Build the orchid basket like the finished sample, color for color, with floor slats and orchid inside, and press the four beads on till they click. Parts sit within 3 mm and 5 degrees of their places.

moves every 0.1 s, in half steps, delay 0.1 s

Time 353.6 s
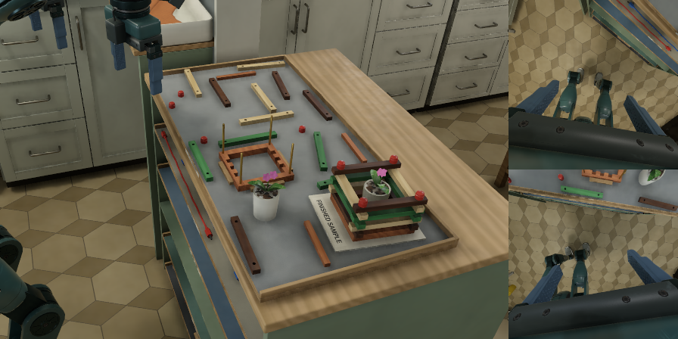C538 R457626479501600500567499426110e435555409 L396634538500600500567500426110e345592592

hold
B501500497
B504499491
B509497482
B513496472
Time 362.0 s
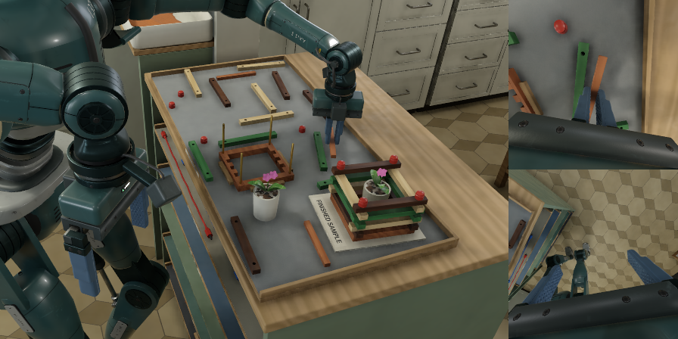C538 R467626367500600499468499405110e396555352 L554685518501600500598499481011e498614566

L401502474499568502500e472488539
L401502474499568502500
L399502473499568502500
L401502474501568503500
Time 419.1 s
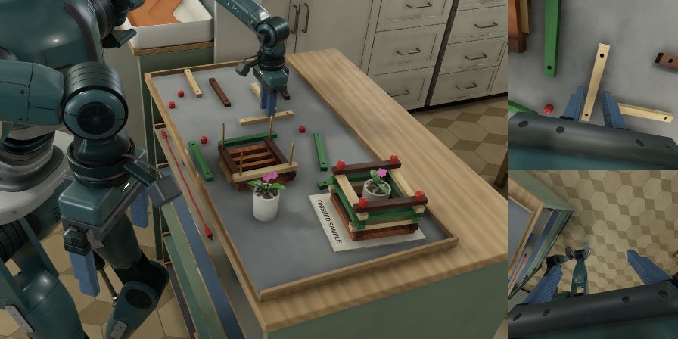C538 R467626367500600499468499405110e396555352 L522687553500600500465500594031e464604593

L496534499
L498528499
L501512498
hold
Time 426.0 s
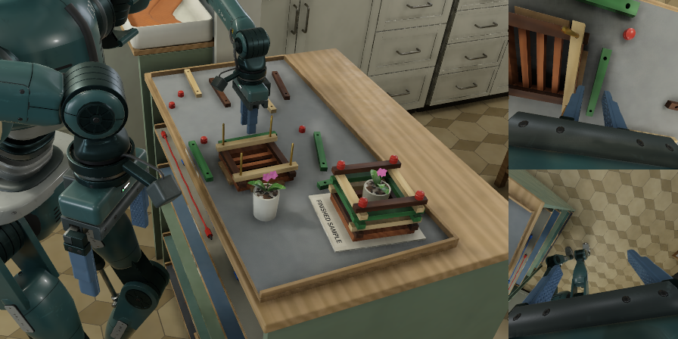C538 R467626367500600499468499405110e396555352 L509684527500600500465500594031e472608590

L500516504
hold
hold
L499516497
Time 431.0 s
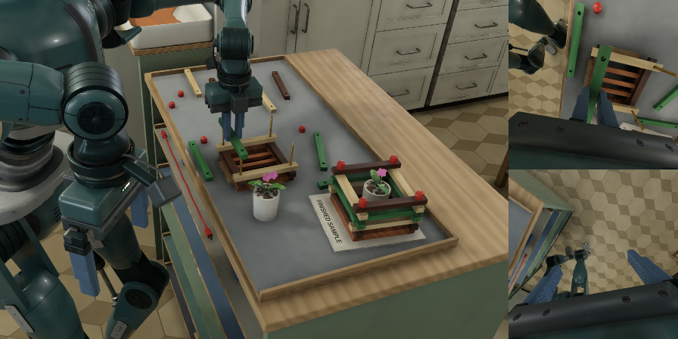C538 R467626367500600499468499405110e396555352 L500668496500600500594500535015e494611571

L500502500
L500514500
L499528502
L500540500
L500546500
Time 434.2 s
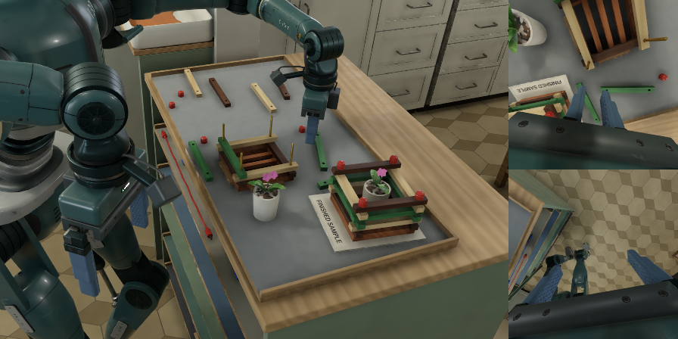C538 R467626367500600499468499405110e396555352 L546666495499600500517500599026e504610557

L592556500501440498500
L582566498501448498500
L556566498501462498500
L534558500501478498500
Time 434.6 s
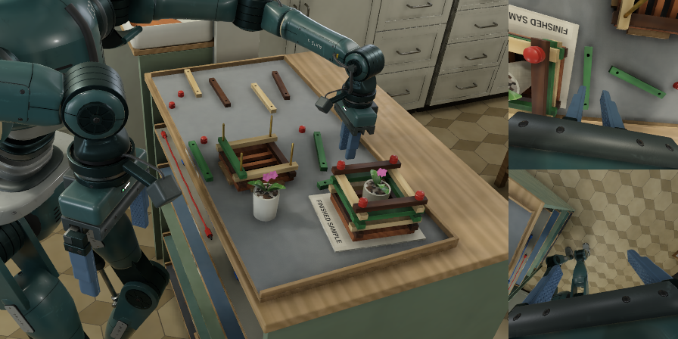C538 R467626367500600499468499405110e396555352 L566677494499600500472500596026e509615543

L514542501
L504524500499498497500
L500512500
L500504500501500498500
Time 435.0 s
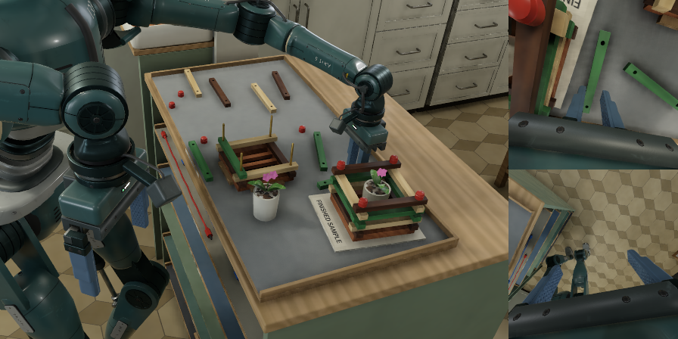C538 R467626367500600499468499405110e396555352 L570686494499600500462500592026e510619538

hold
hold
L501518498
L501534498
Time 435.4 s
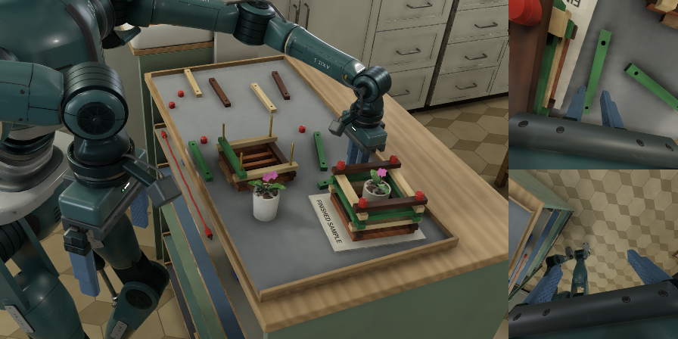C538 R467626367500600499468499405110e396555352 L570687494500600500462500592026e510620537

L498530499
L500514500
hold
L499510502502502501474
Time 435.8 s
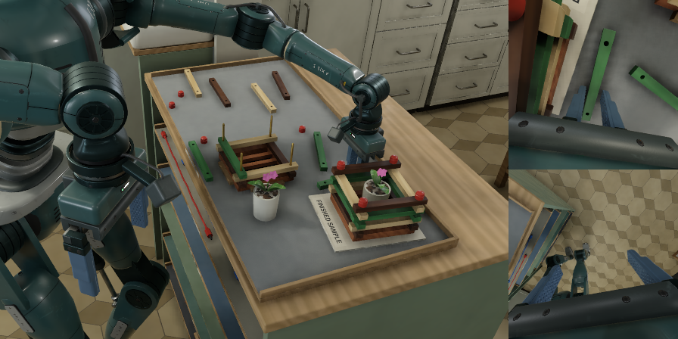C538 R467626367500600499468499405110e396555352 L570691493501600499462501593026e510621537

hold
L499510504504500501500
hold
hold
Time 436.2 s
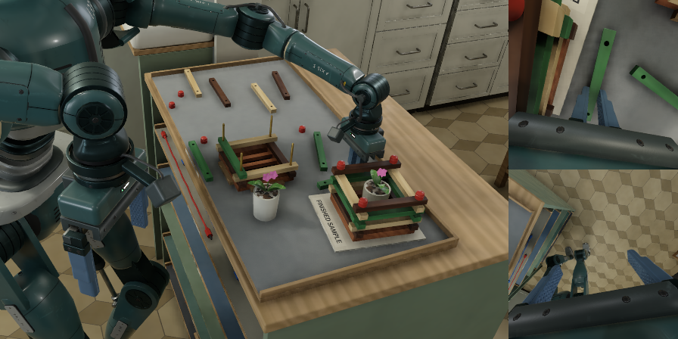C538 R467626367500600499468499405110e396555352 L570691493501600498463502593015e510621537

hold
L497496503
L497484503
L499484502
hold
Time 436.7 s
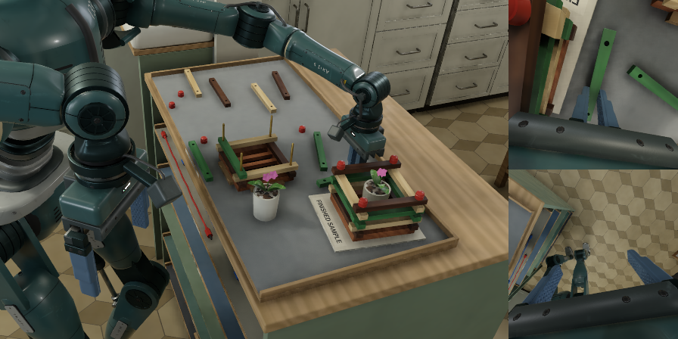C538 R468626367500600499468499405110e396555352 L570689493500600500463500593015e510621537

L500498500
hold
L500496500
L496490500500504500500
L491480501500510500500
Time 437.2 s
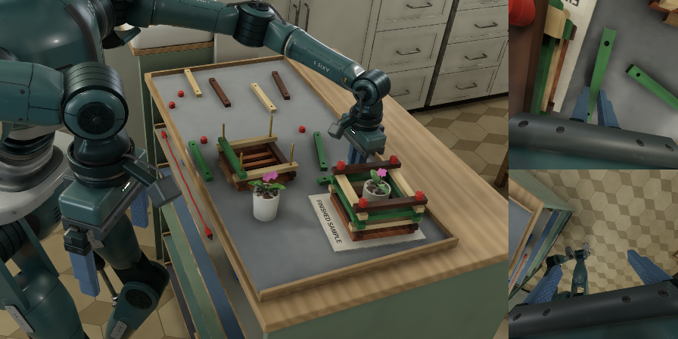C538 R467626367500600499468499405110e396555352 L570687494500600500464500593015e510620538

L477464504500526500500
L463448507500542500500
L449436510499558502500
L440430511499566502500
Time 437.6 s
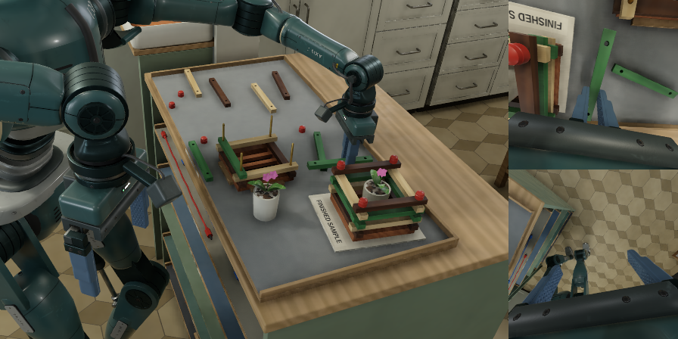C538 R467626367500600499468499405110e396555352 L564679495501600500486500599015e509617544

L435434511499570502500
L435442511499572502500
L435458511501572503500
L438474510502572501500
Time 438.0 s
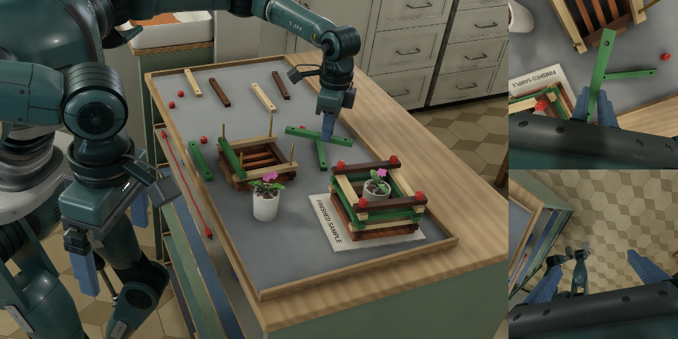C538 R467626367500600499468499405110e396555352 L548665498500600500544500590015e503610559

L438490510500572500500
L437498512499570502500
L440500511501566503500
L448500508501558503500
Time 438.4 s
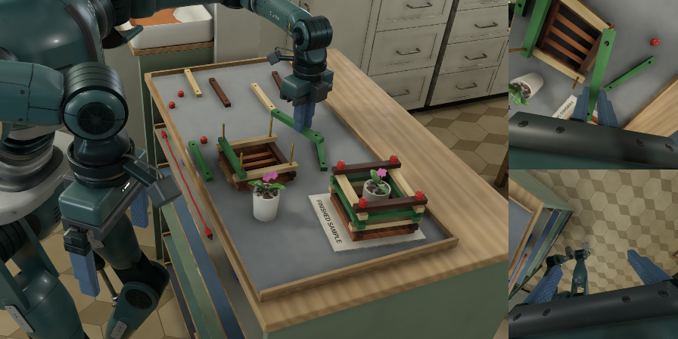C538 R467626367500600499468499405110e396555352 L537663500500600500580500561015e499609565

L464502505499542502500
L479502505500526500500
L490500503500512500500
hold
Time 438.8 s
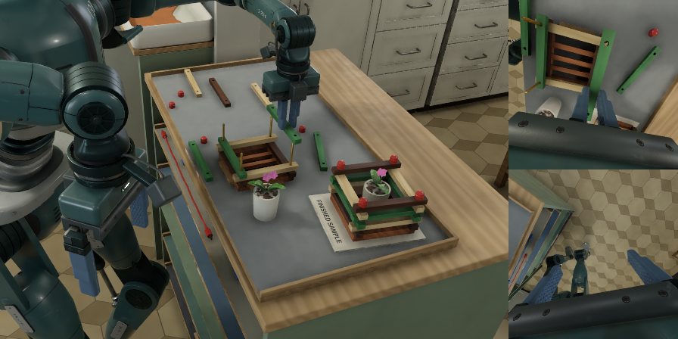C538 R467626367500600499468499405110e396555352 L529663501500600500593500536015e496609569

L500500500
L500500500500500500500e499494502
Le499494502
hold
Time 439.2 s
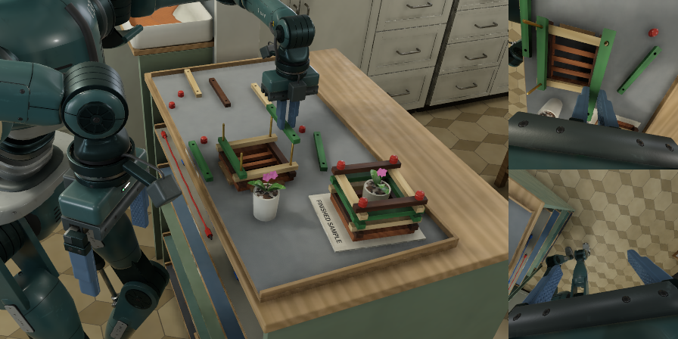C538 R467626367500600499468499405110e396555352 L529663501500600500594500535015e496609570

L500502500
L502506501
L501508503
L499508502
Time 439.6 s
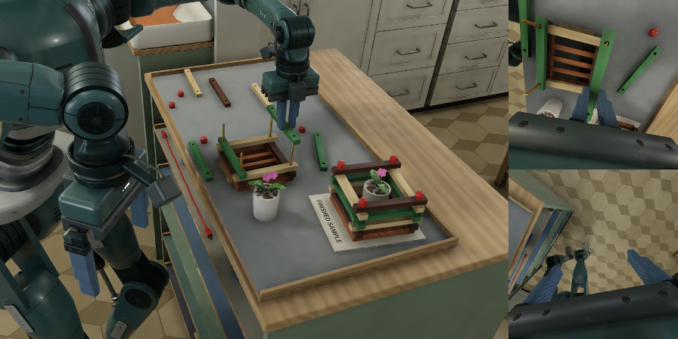C538 R467626367500600499468499405110e396555352 L529664502500600500594500535015e496609570

L499508502
L500512500
L500512500
L500508500
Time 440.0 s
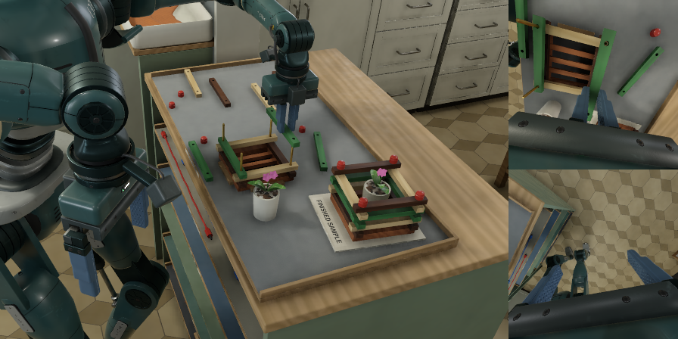C538 R467626367500600499468499405110e396555352 L529666502500600500594500535015e496609570

hold
hold
hold
L500514500500502500500
L500530500
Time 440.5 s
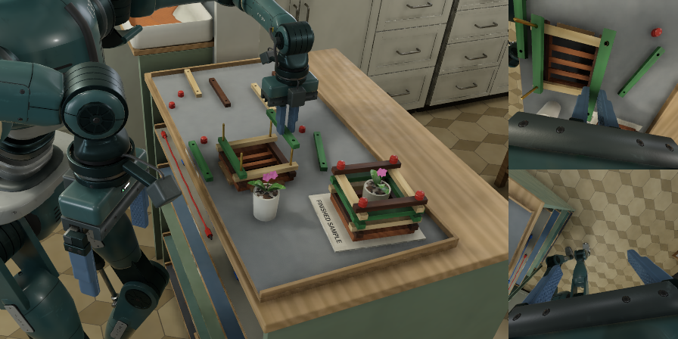C538 R467626367500600499468499405110e396555352 L529667502500600500594500535015e496610570

L500542500
L500546500
L500544500
L500534500
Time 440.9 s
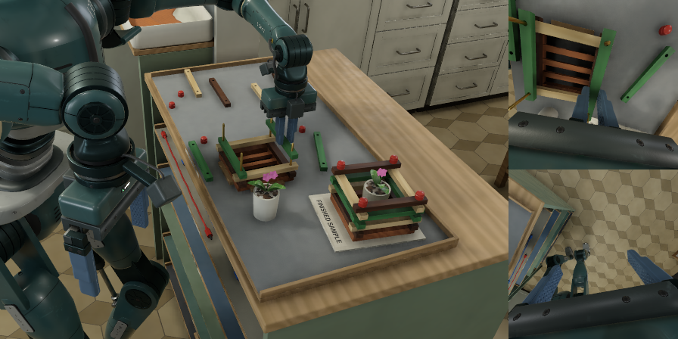C538 R467626367500600499468499405110e396555352 L529676502500600500594500535015e496613569

L500522500
L500512500
hold
hold
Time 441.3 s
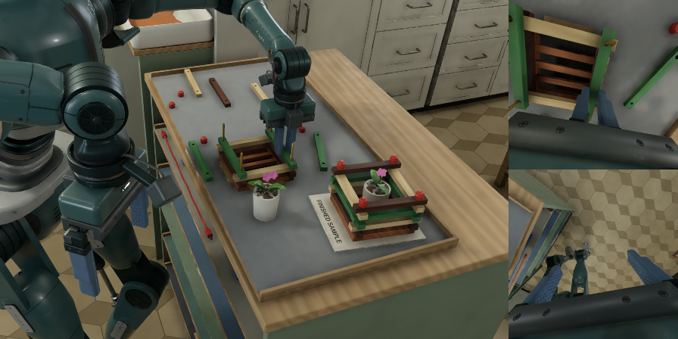C538 R467626367500600499468499405110e396555352 L529680502500600500594500535015e496615569

L500500500500500500511
hold
hold
hold
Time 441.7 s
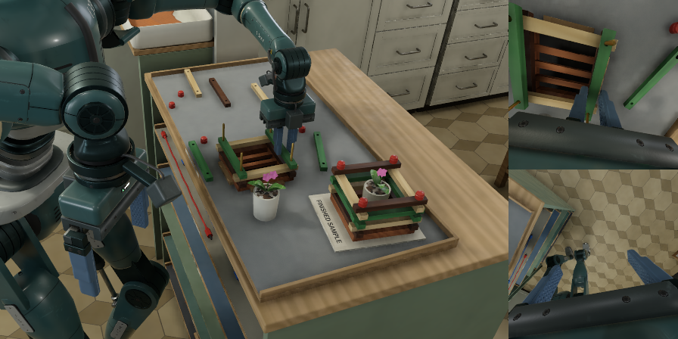C538 R467626367500600499468499405110e396555352 L529681502500600500594500535026e496615569

hold
L500490500
L496478499
L484470498
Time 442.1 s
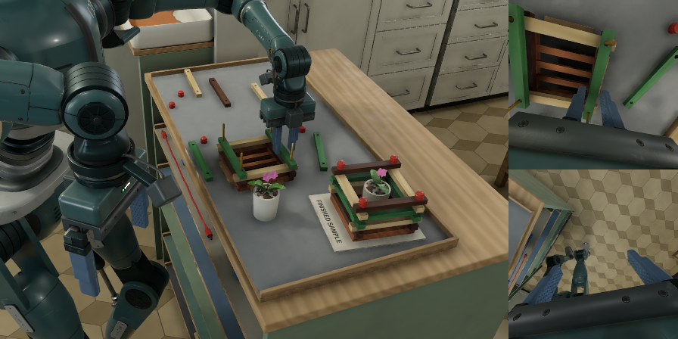C538 R467626367500600499468499405110e396555352 L529679502500600500594500535026e496614569

L465470497
L438480493
L418492490500500500505
L406500487e489498511
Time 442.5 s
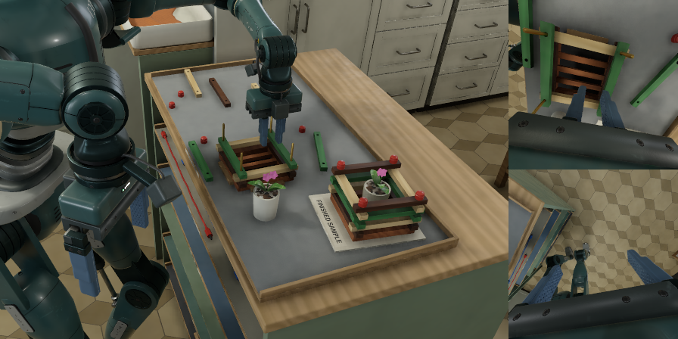C538 R467626367500600499468499405110e396555352 L517674500500600500594500534028e493613572

L400502487e493498508
L400502487e497502503
L399508489
L414520490
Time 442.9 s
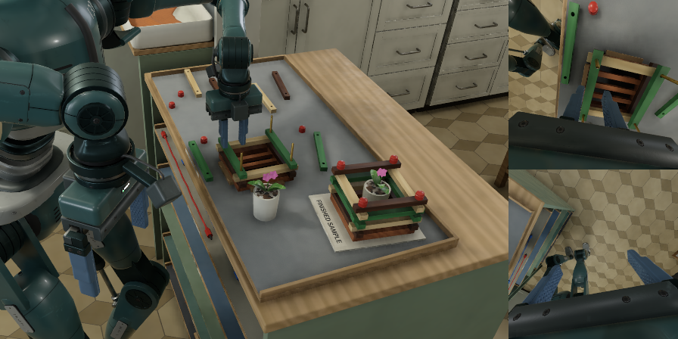C538 R467626367500600499468499405110e396555352 L495675498501600500594500535031e492613573

L430534492
L457544494
L480548496
L494536500
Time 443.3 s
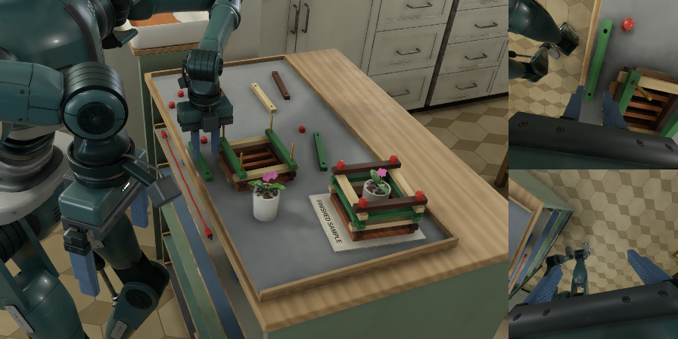C538 R467626367500600499468499405110e396555352 L485683497500600500594500535031e493619571

L497522501
L500510500
hold
hold
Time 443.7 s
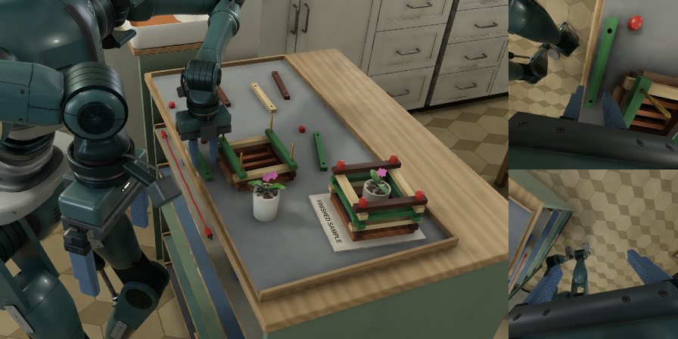C538 R467626367500600499468499405110e396555352 L485686497500600500594500535031e493620571

L500500500
L500504500
L500518500
L501532503
L501526503
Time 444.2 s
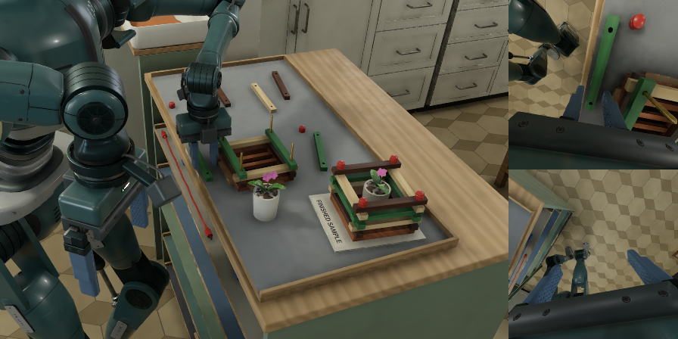C538 R467626367500600499468499405110e396555352 L485690497500600500594500535031e492622571

L500512500
L500504500
L500502500
hold
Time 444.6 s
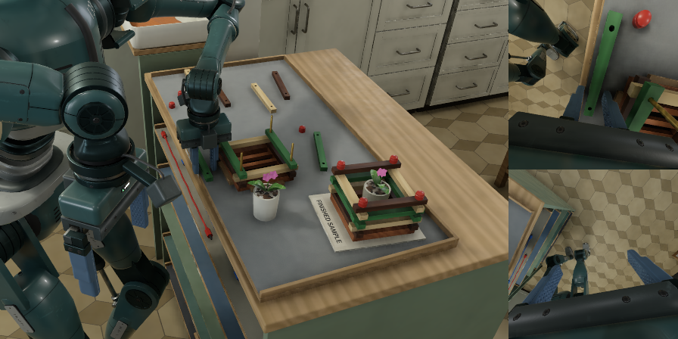C538 R467626367500600499468499405110e396555352 L485692497500600500594500535031e492622571

L500500500502500501469
hold
hold
hold
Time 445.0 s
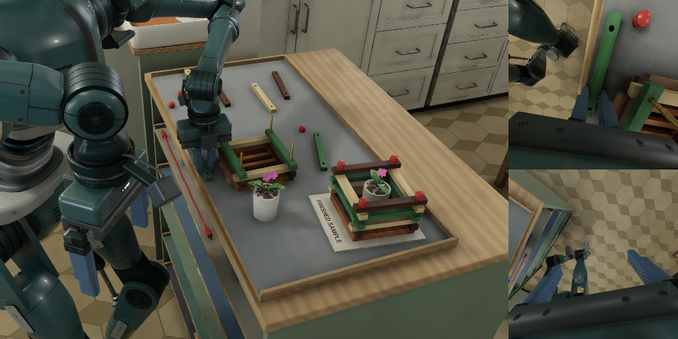C538 R467626367500600499468499405110e396555352 L485692497500600500594500535015e493622571

hold
hold
L500490500
L500476500
L510456497498490499500
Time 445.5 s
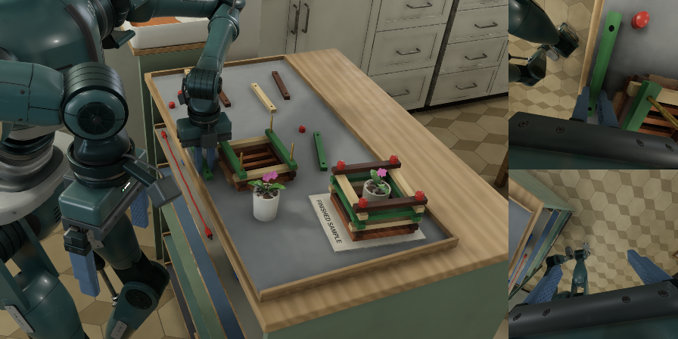C538 R467626367500600499468499405110e396555352 L485690497499600500594500535015e493622571

L521438495500478500500e507468503
L539426494500458500500
L557424490500440500500
L566430489500428500500
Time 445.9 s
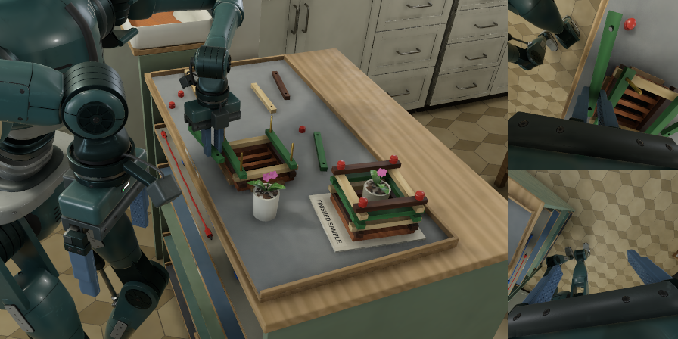C538 R467626367500600499468499405110e396555352 L493674496500600500579500561015e494615571

L571440489500424500500
L573458488500422500500
L573478488501422498500
L573492490501424498500e517494479
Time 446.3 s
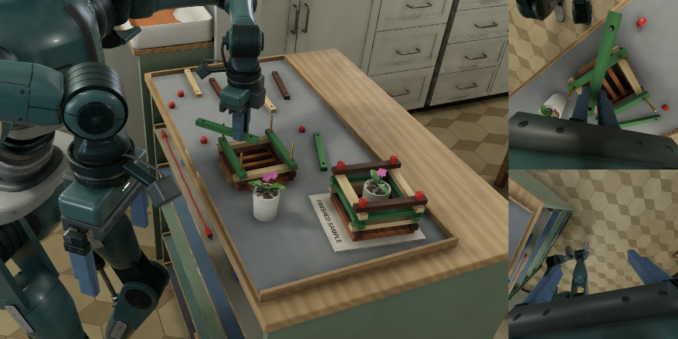C538 R467626367500600499468499405110e396555352 L509665493500600500533500595015e497612568

L573498490500424500500
L568500490500426500500
L562502490501432498500
L546502492501452498500
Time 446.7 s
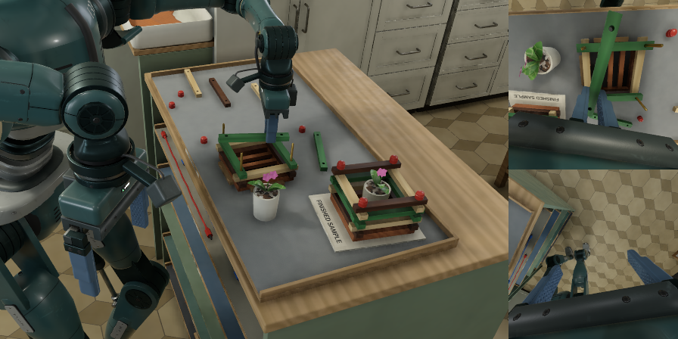C538 R467626367500600499468499405110e396555352 L522665491499600500484500599015e500612564

L527500496501470498500
L513500499499486497500
hold
L500500500500500500500
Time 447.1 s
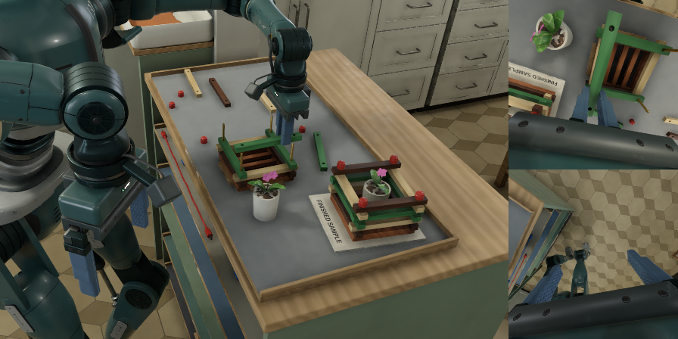C538 R467626367500600499468499405110e396555352 L527665490500600500465500594015e502613561

hold
hold
L499504502
L499508502500498500500
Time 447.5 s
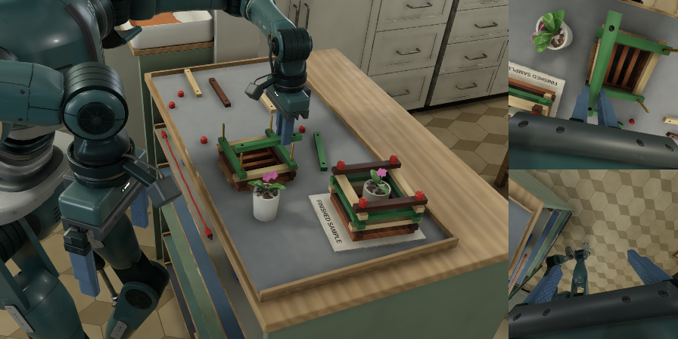C538 R467626367500600499468499405110e396555352 L527665490500600500465500594015e502613561

L497510501
L500510500
L500512500
L500512500
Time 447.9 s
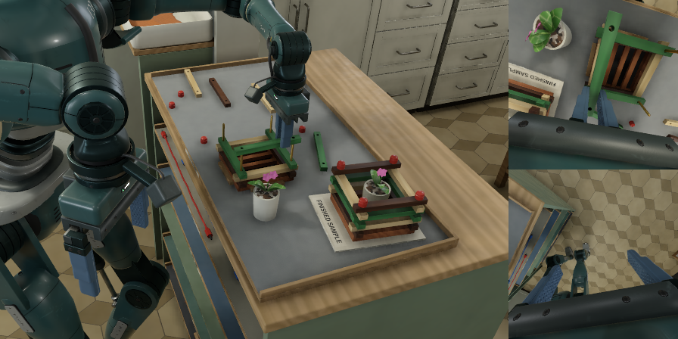C538 R467626367500600499468499405110e396555352 L527667490500600500464500593015e502614561

L500508500
hold
hold
hold
L500518500
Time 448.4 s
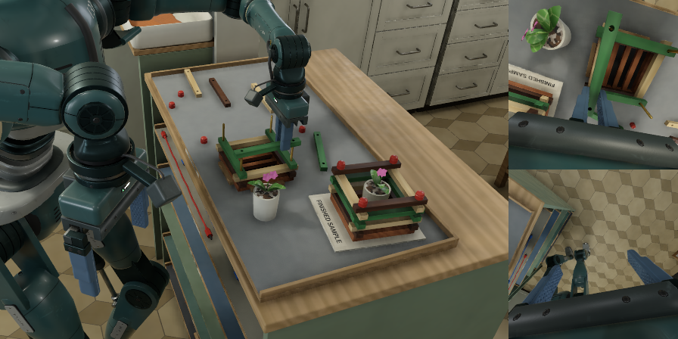C538 R467626367500600499468499405110e396555352 L527669490500600500464500593015e501614561

L500538500
L499546502
L499542502
L500528500
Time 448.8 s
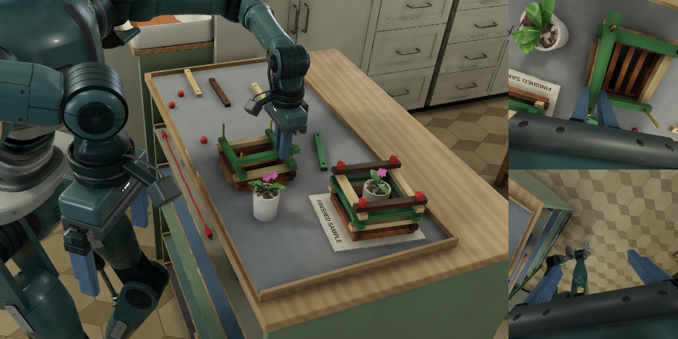C538 R467626367500600499468499405110e396555352 L527675490500600500464500593015e501617561

L500514500
L500506500
hold
hold
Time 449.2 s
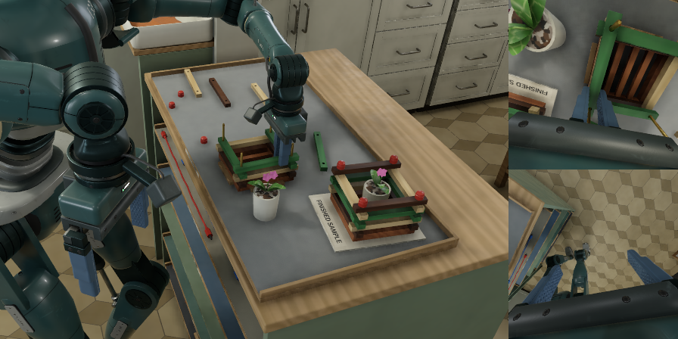C538 R467626367500600499468499405110e396555352 L527679490500600500464500593015e501618561

hold
L500502500501500498511
hold
hold
hold
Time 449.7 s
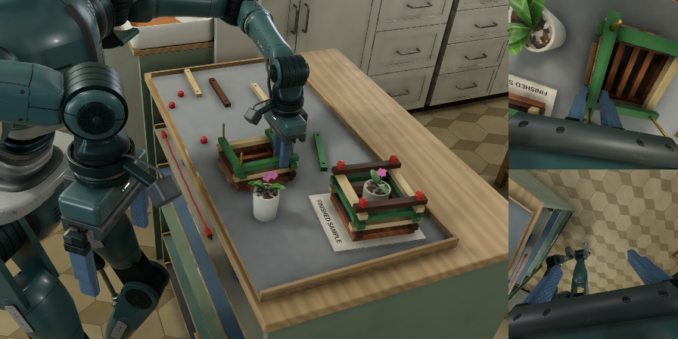C538 R467626367500600499468499405110e396555352 L527679490500600500464500593026e501618561

L500490500
L500472500
L505450504500496500500
L511430511499486502500
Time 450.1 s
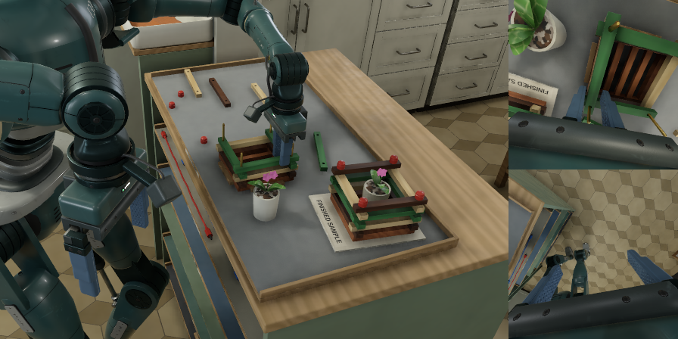C538 R467626367500600499468499405110e396555352 L527675490500600500464500593026e501616561

L523432524500470500500e496468516
L536454540500452500500e489476522
L546486552500438500505e488488521
L552518559500430500500
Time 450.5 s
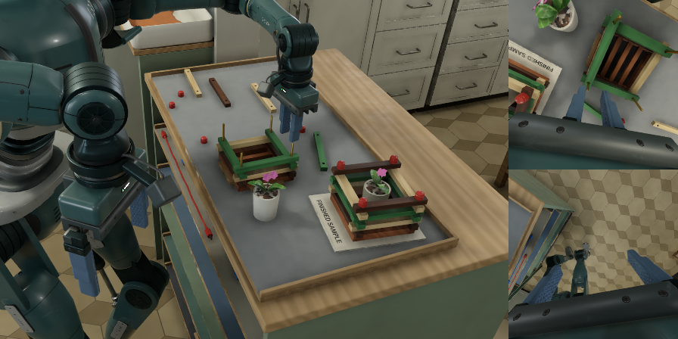C538 R467626367500600499468499405110e396555352 L532664495500600500445500583026e500612564

L556544560500426500500
L555564562500426500500
L552574559500430500500
L551576556501432498500
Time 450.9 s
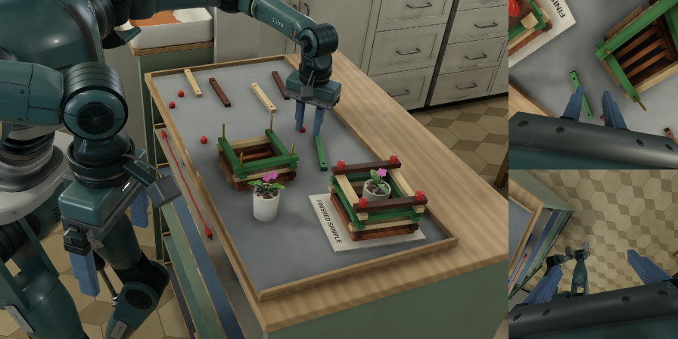C538 R467626367500600499468499405110e396555352 L544672508499600500410500543031e497614568

L542564546501444498500
L528546532501462498500
L515524517500480500500
L507508505500492500500
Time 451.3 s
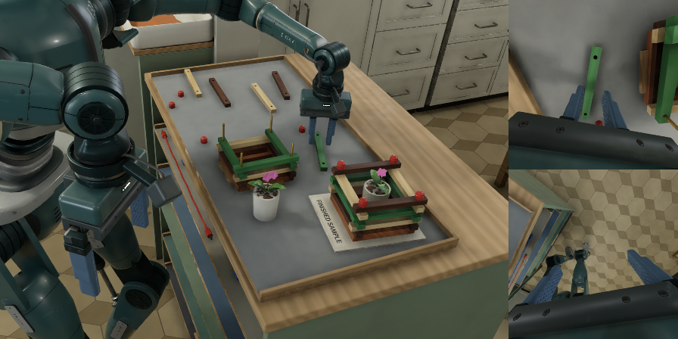C538 R467626367500600499468499405110e396555352 L553685518500600500400500503031e497618567

hold
hold
L498518499
L501532498
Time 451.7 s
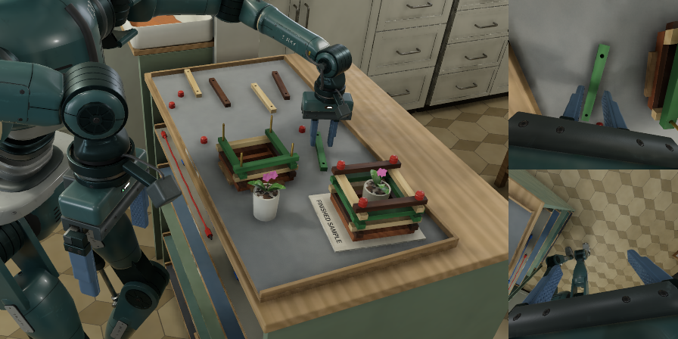C538 R467626367500600499468499405110e396555352 L554687519500600500400500499031e497619567

L501528498
L500512500
hold
hold
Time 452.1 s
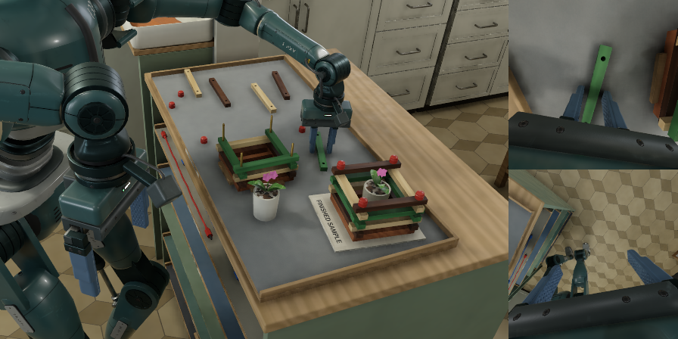C538 R467626367500600499468499405110e396555352 L553692518500600500400500499031e497621566

L500500500500500500469
hold
hold
hold
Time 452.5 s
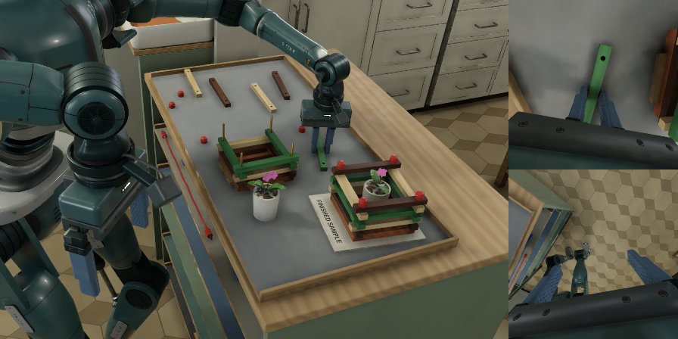C538 R467626367500600499468499405110e396555352 L553692518500600500400500499017e497621566

hold
hold
L498486499500502500500
L492470499500508500500
L473448498500522500500
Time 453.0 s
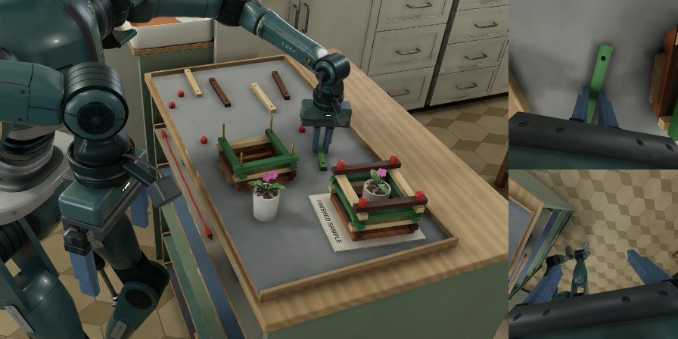C538 R467626367500600499468499405110e396555352 L553690518500600500400500501015e496619567

L453434494500536500500
L434428494500550500500
L421428493500560500500
L417428491499564502500
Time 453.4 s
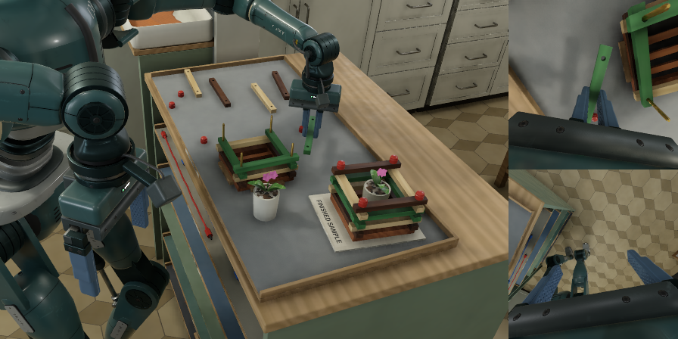C538 R467626367500600499468499405110e396555352 L542676517501600500405501531015e491613575

L419432492501564503500
L419448492501564503500
L417466491499564502500
L419488492499562502500e475484520
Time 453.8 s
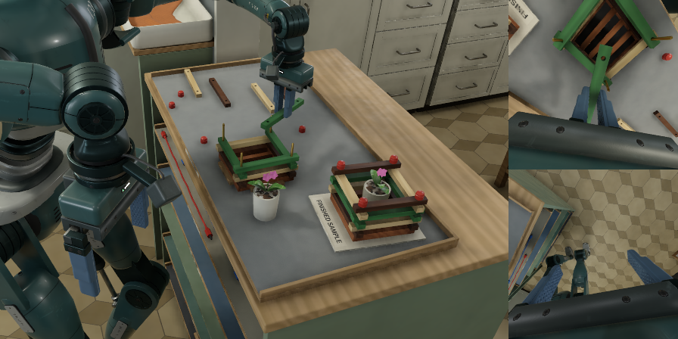C538 R467626367500600499468499405110e396555352 L524663516501600500430500571015e484609582

L426504493501558503500
L445514493500546500500
L463518496500530500500
L481512499499514502500
